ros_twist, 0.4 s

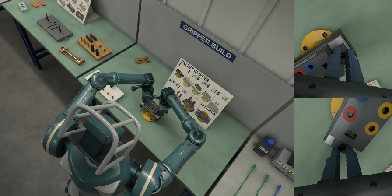R 535 -106 109, -1 0 -100, 90 43 0, 12. L 570 31 108, 0 0 -100, 90 43 0, 10. Base. Camera -185 -212 1253, 55 17 -82, 44 -89 11

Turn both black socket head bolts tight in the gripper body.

right_twist: {linear: {x: -0.008, y: 0.000, z: 0.001}, angular: {x: 0.00, y: 0.00, z: -1.47}}
right_gripper: {position: 0.000}
left_twist: {linear: {x: 0.008, y: -0.001, z: 0.000}, angular: {x: 0.00, y: 0.00, z: -1.47}}
left_gripper: {position: 0.000}
cmd_vel: {linear: {x: 0.000, y: 0.000}, angular: {z: 0.000}}
